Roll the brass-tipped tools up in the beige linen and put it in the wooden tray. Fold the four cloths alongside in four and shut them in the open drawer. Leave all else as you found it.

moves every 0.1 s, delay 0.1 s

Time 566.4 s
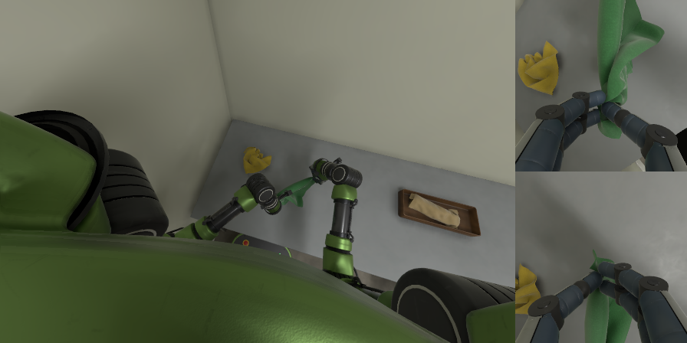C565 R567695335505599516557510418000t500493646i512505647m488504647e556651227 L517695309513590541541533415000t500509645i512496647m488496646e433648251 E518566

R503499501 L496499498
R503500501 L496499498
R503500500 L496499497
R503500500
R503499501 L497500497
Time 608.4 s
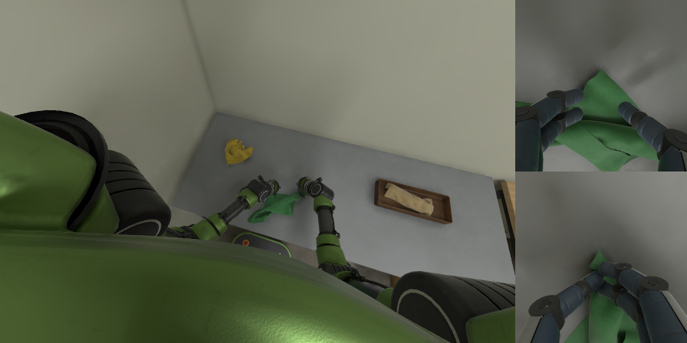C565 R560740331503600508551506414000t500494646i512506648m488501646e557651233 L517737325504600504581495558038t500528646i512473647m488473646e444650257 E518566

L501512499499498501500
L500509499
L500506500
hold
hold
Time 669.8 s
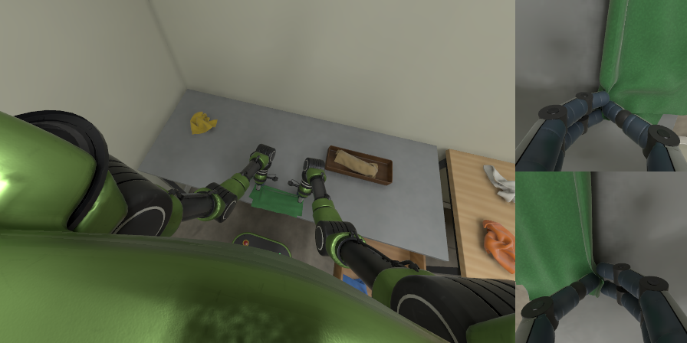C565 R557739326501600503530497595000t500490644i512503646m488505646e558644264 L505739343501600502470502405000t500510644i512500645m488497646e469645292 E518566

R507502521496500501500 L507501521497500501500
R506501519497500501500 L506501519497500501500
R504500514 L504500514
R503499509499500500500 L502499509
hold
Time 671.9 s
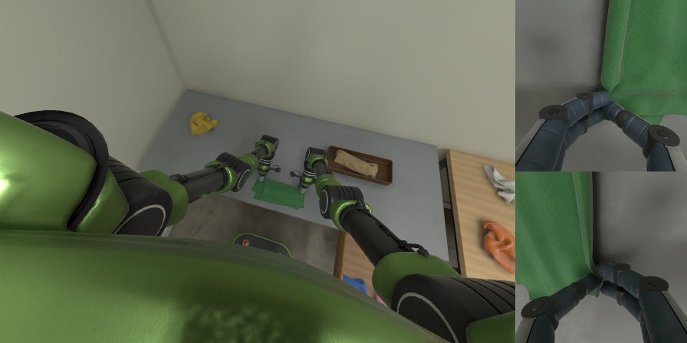C565 R561740336499600497530503595000t500490644i512503646m488505645e561632286 L508740353499600497470497405000t500510644i512501645m488497646e479633311 E518566

Rt500485501i500520501m500519501 Lt500516501i500481501m500480501
Rt500482501i500523501m500521501 Lt500519501i500475501m500476500
Li500479501m500482500
hold
Li500494500
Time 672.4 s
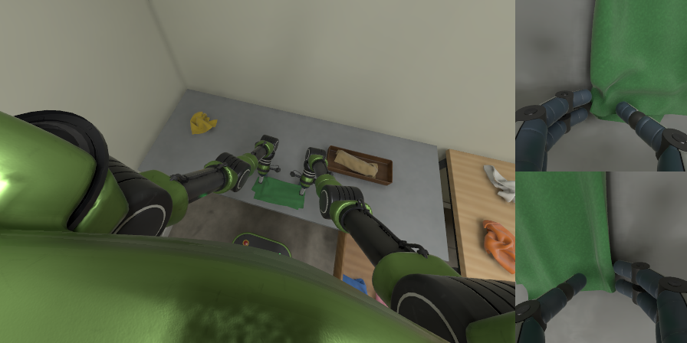C565 R561740336499600497530503595034t500473645i512524647m488525647e561632286 L508740353499600497470497405033t500527645i512478646m488476646e479633311 E518566

hold
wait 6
R500497499 L500497500
R500495500501500500500 L500495500501500499500
R500492501503500500500 L500491501503500499500
R501489501504500499500 L499488501504499498500
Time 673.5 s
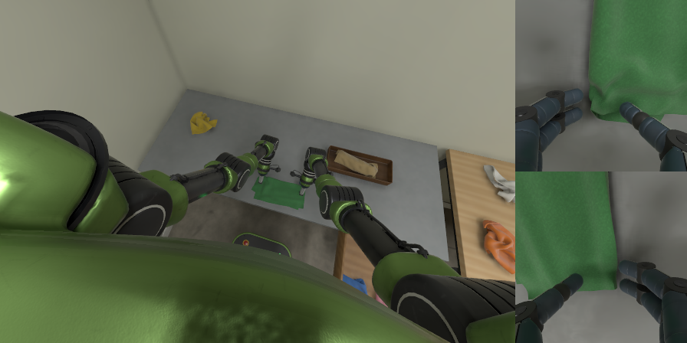C565 R561739336499600497530503595039t500471645i512528647m488528647e561632285 L508740353499600497470497405040t500529645i512472647m488472646e479633311 E518566

R501485501506502498500 L498484500506498498500
R501482499507505497500 L498481500507495498500
R502481497507508497500 L497480498507492499500
R502481496507510497500 L496480498507490499500
R503482494506512498500 L494482497507488499500
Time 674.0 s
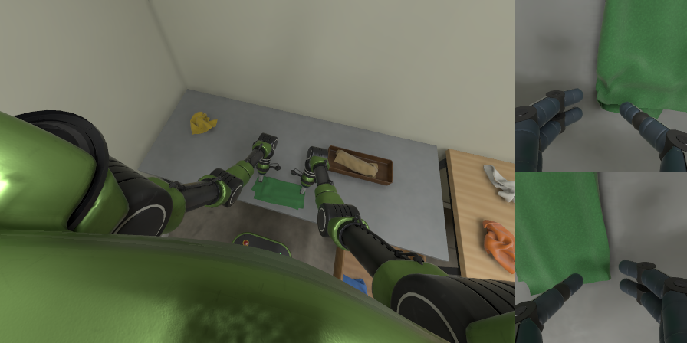C565 R561734337502600505534495594039t500471645i512528647m488528647e560640272 L508733354501600505475505403040t500529645i512472647m488472646e472641300 E518566

R504484492506512498500 L492484496507488499500
R504487491506512498500 L491488494506488499500
R503490490505510497500 L491491493505490499500
R502494491504508498500 L492494494504492499500
R501496493 L494497495503495499500
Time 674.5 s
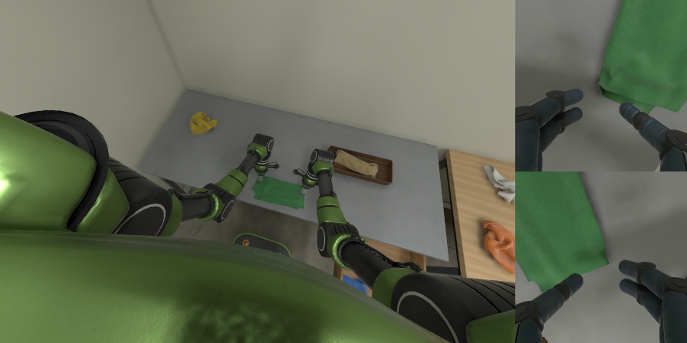C565 R563727335508599513550485585039t500471645i512528647m488528647e559646258 L505727353501599515492515401040t500529645i512472647m488472646e465647288 E518566

R501498495501503499500 L497498497502497500500
hold
L500499499
hold
hold
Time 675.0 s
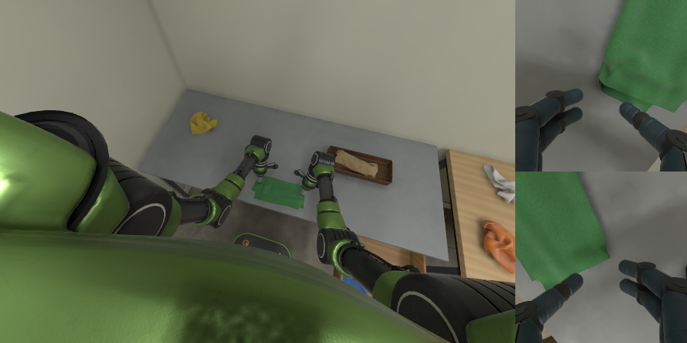C565 R563727333509599514553483583039t500471645i512528647m488528647e559647256 L504727352501598517496517402040t500529645i512472647m488472646e464647286 E518566

hold
hold
R499500499
hold
hold
R500500500
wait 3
L499500497500499500500t500509500i500491500m500491500
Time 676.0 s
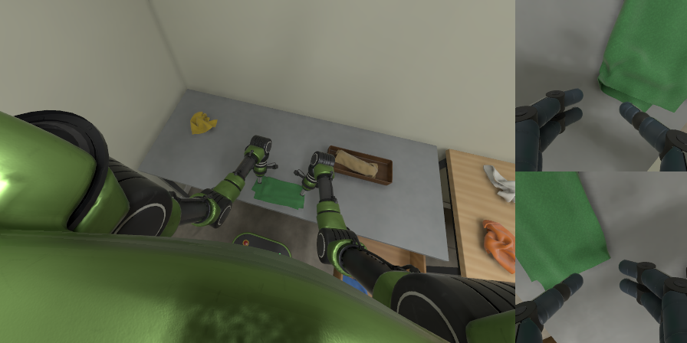C565 R563727333509599514553483583039t500471645i512528647m488528647e559647257 L504727352501598517496517402040t500529645i512472647m488472646e464647286 E518566

L498501495499498500500t500517500i500483500m500483500
L497502490498497499500t500517500i500484500m500483500
L495504486497495499500i500489500
L494506482496493499500t500504500
L493509480496492500500
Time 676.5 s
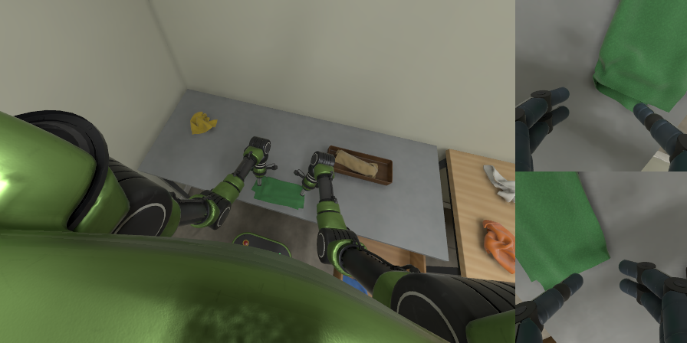C565 R563727333509599514553483583039t500471645i512528647m488528647e559647257 L503727349501599515499515401073t500546645i512456647m488456647e463648285 E518566

L493511479496491500500
L494513479495491500500
L494514481494491499500
L495516483494492499500
L496516485495494499500
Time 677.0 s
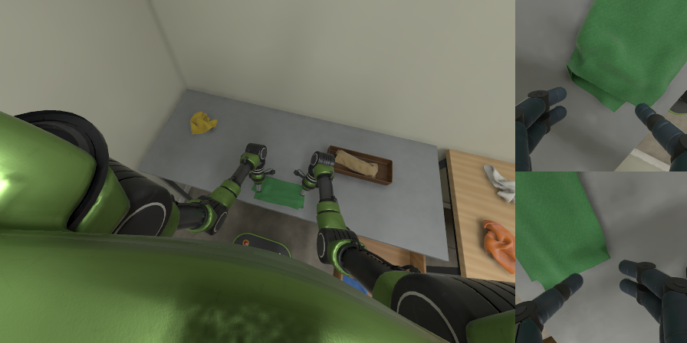C565 R563727333509599514553483583039t500471645i512528647m488528647e559647257 L500732341499600509511509401076t500547645i512454647m488454646e460649281 E518566

L496516487496495499500
L498512491497496499500
L498508493
L499504496499499500500
hold
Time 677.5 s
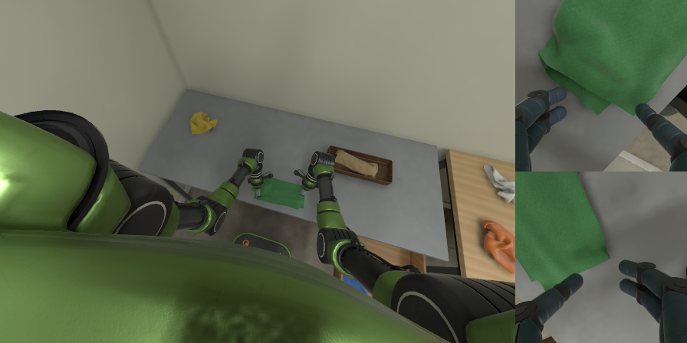C565 R563727333509599514553483583039t500471645i512528647m488528647e559647257 L499738336500600503519503402076t500547645i512454647m488454646e460649281 E518566

hold
hold
hold
L500501500499500501500
L500503500
L500506500498500503500
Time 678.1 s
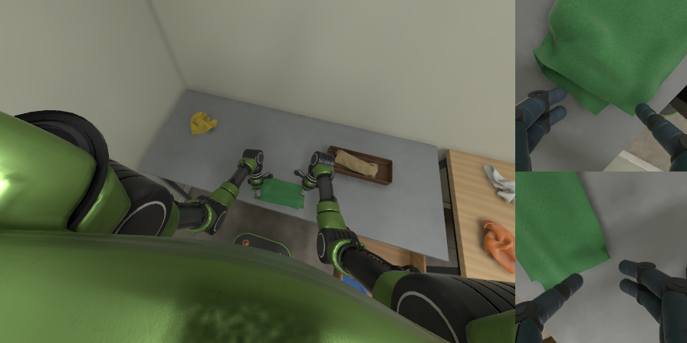C565 R563727333509599514553483583039t500471645i512528647m488528647e559647257 L499739336499600502519502402076t500547645i512454647m488454646e460649281 E518566

L500507500498500503500
L500507500498500503500
L499506499499500503500
L499504499
hold
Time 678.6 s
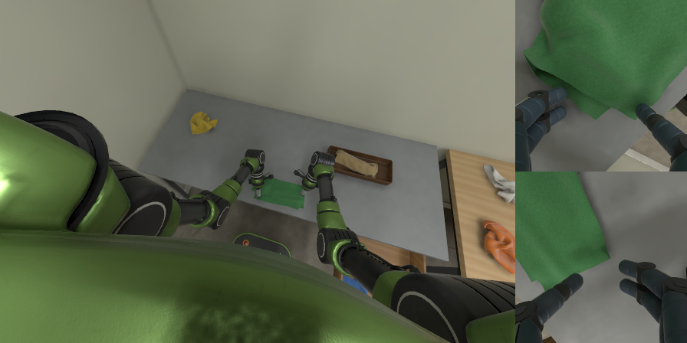C565 R563727333509599514553483583039t500471645i512528647m488528647e559647257 L499742336495600499519500402076t500547645i512454647m488454646e462648285 E518566

hold
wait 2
L500500499
L500501499
L500502500
L500502500
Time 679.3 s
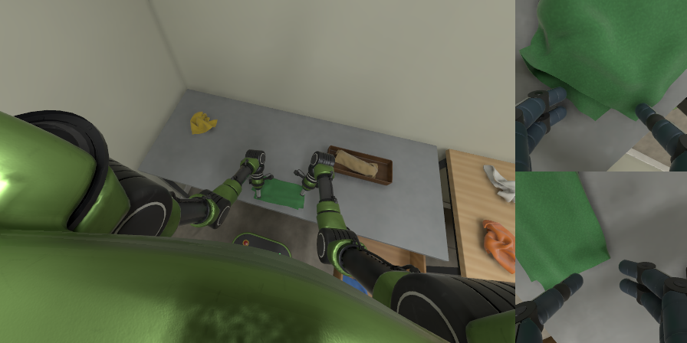C565 R563727333509599514553483583039t500471645i512528647m488528647e559647257 L499743336495600499519500402076t500547645i512454647m488454646e463647286 E518566

L500502499
hold
hold
L499501499
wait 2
Lt500491500i500508500m500509500
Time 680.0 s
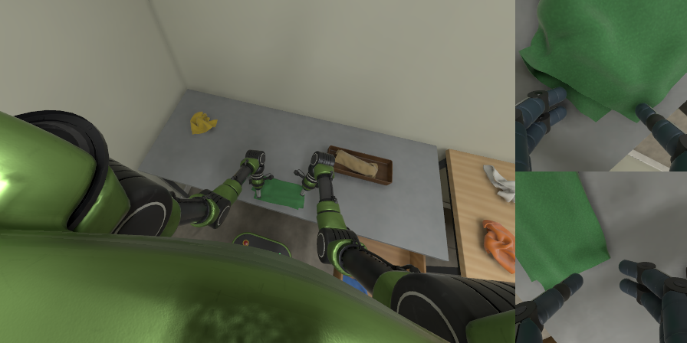C565 R563727333509599514553483583039t500471645i512528647m488528647e559647257 L499743337495600500519501402076t500547645i512454646m488454646e463647286 E518566

L499501500t500488500i500512500m500512500
L499501501t500488500i500512500m500512500
L499501502t500488500i500512500m500512500
L498501502t500494499i500504500m500504500
L498502502t500481495i500515498m500515497
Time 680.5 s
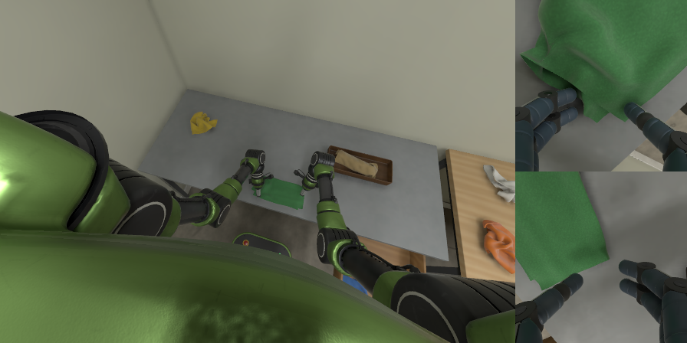C565 R563727333509599514553483583039t500471645i512528647m488528647e559647257 L499743338495600500519501402047t500531645i512467646m488469647e463647287 E518566

L498501502t500469488i500525494m500524493
L499501502t500468486i500527492m500526491
L499500503t500481493i500519495m500518495
L499500503t500496502i500507500m500507500
L499501502t500504505i500501502m500501502
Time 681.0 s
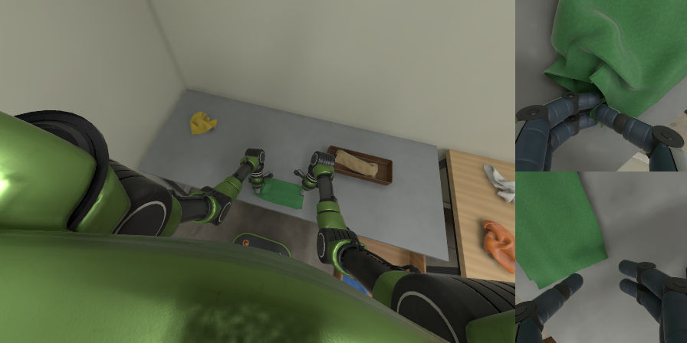C565 R563727333509599514553483583039t500471645i512528647m488528647e559647257 L498744339495600499519500402000t500503635i512490641m488491641e463647288 E518566

L499501502t500507506i500498502m500499502
L499502503t500507505i500498502m500498502
L499502503t500506504i500496502m500497502
L499502502t500504503i500495503m500497502
L499502501t500504502
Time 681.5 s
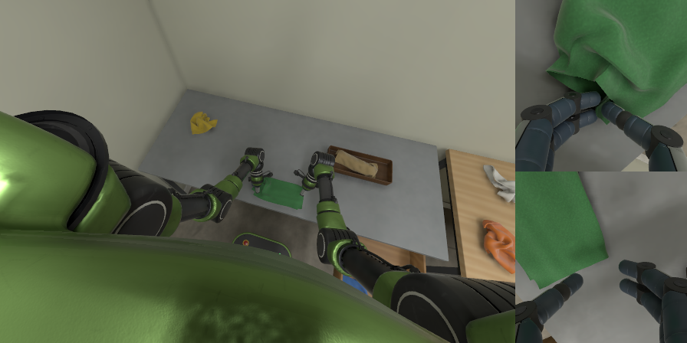C565 R563727334509599514553483583039t500471645i512528647m488528647e559647257 L498744341495600499519500402003t500510642i512490643m488488645e464646290 E518566

Lt500504502i500495503m500498501
Lt500504502
Lt500504502
Li500495502
Lt500504502m500499501
hold
L500500499i500495502m500499501
L499500499
L499500499i500496502
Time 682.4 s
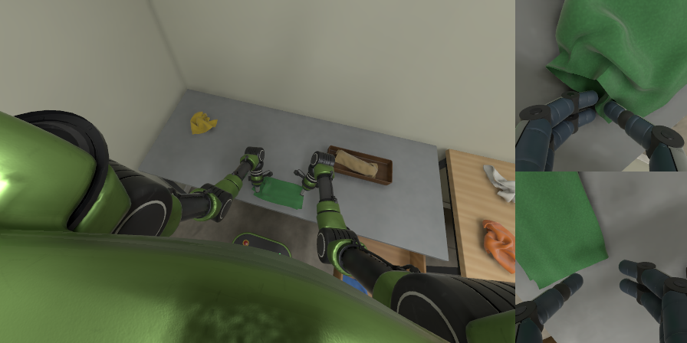C565 R563727334509599514553483583039t500471645i512528647m488528647e559647257 L498743341495600499519500402008t500512644i512487645m488487646e464646291 E518566

L498496498
L499491498
L499486498
L500482499500499500500t500505501i500497501m500495500
L499481499501498500500t500513500i500489500m500487500
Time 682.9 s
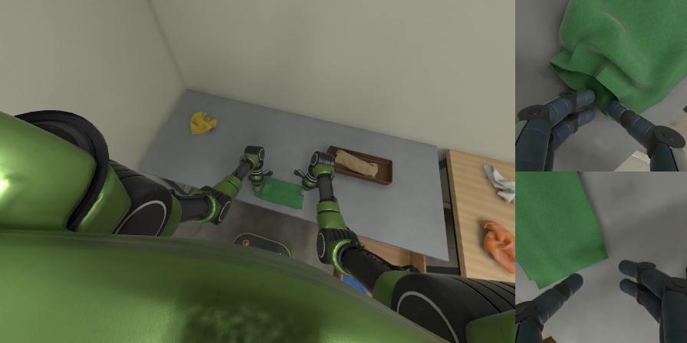C565 R563727333509599514553483583039t500471645i512528647m488528647e559647256 L498740341495600499519500402013t500515645i512484646m488486647e463647288 E518566

L499483500502497500500t500513500i500489500m500487500
L499489500502497500500t500509500i500491500
hold
hold
hold
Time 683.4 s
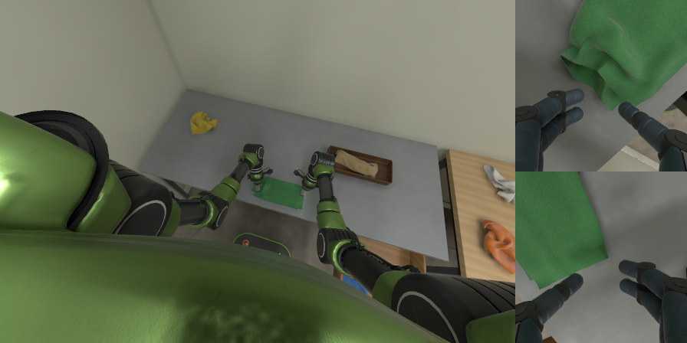C565 R563727333509599514553483583039t500471645i512528647m488528647e559647257 L497735341495600501522502403038t500528645i512473647m488473647e461648285 E518566

R499498499500502500500t500501500i500499500m500499500 L500498499500499500500t500499500i500501500m500501500
R498497498500504500500t500503499i500497499m500498499 L500496499501498500500
R497495498500508500500t500500501i500499500m500499500 L500493499502495500500
R495493497500512501500t500500501 L500489499503493500500
R494490497499517501500 L500486499503490499500
R493488496499520501500 L500484499503488499500
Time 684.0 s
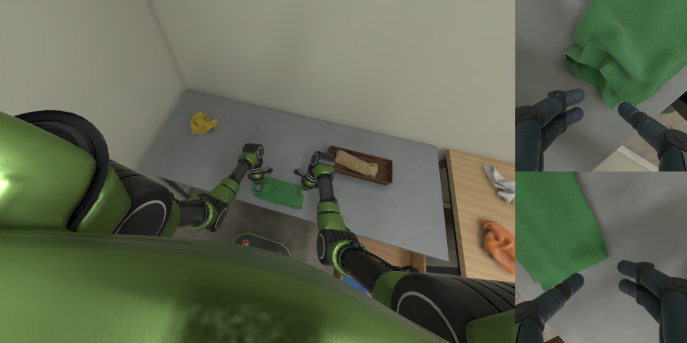C565 R562726333510599513559483579037t500472646i512526647m488527646e559647255 L497734341495600502527504404037t500527645i512474647m488473647e460648283 E518566

R492488496499521501500 L500483499504487499500
R491489496500522501500t500500499 L500484498504487500500
R491490496499522501500 L501484499504488500500
R491490496500522502500 L501485498504488499500
R490490497503520503500 L501486499506487496500
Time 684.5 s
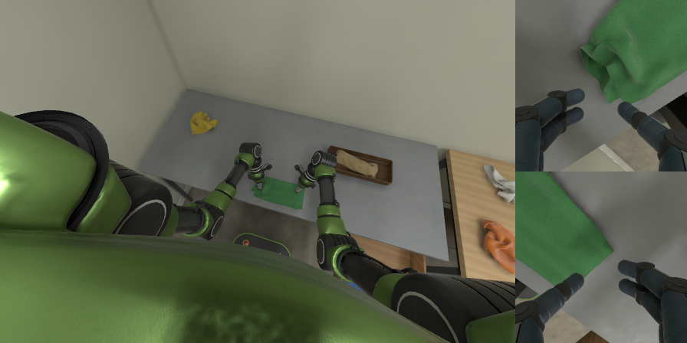C565 R559721332512599508582485555037t500472645i512527647m488527646e558648251 L498726341495600507545509411037t500527645i512474647m488473647e457650276 E518566

R490491495507519504500 L500487498507486494500
R490492495511518504500 L499487498508485492500
R490492494513518504500 L499487496509485491500
R489492495513517504500 L499487496509485490500
R488492495513517505500 L499487496510485490500
